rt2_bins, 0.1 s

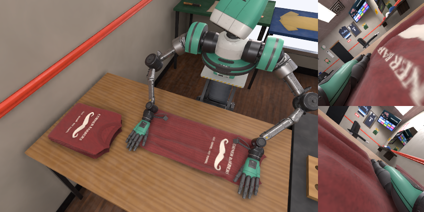R 637 -290 746, 45 1 -89, 89 0 45, 29, tips 55 104 74, 27 143 97, 4 153 102, -18 145 98, -40 123 86. L 618 272 746, 45 -1 -89, -89 -2 -45, 30, tips 56 -104 74, 27 -144 97, 4 -154 102, -18 -145 97, -40 -123 85. Base. Camera 1127 102 1746, -59 -32 -74, -45 89 -3

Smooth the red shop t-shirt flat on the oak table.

0 128 127 127 128 128 128 173 128 128 128 128 128 128 128 128 128 128 128 128 128 128 128 128 128 128 128 128 128 171 128 128 128 128 128 128 128 128 128 128 128 128 128 128 128 128 128 128
